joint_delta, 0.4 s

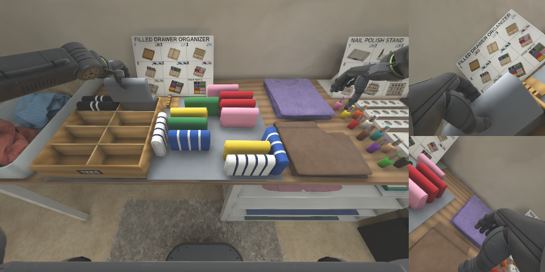R joints 136 78 -125 100 87 -64 23, 524 -419 262, 0 -1 -100, 100 0 0, 63, tips 12 1 105, 18 77 106, 4 77 106, -10 77 102, -23 78 90. L joints 111 53 -117 88 62 -39 53, 675 305 220, 29 0 -96, -96 1 -29, 33, tips 13 -14 105, 18 -60 105, 4 -60 106, -11 -60 102, -23 -57 92. Torso joints 676. Base. Head 0 50. Camera 131 0 546, 64 0 -77, 0 -100 0

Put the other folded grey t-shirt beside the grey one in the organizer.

R500500500500500500500499t500500500i500500500m500500500r500500500l500500500 L485502500502481512515485t500485497i499507499m500505499r500502499l500500500 B500500500
